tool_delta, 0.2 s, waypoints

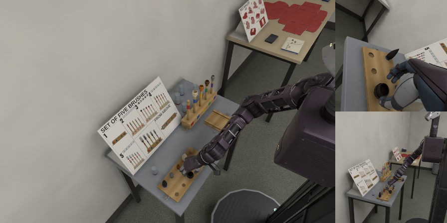R 40 1005 447, -5 100 5, -99 -5 -12, 38, tips 12 14 104, 20 64 105, 5 64 105, -9 33 55, -18 32 50. Base. Camera 1058, -5 77 63, 100 7 0

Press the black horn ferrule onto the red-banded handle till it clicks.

R499500512500500500499t500500500i500500500m500499500r500500500l500500500 B500500500
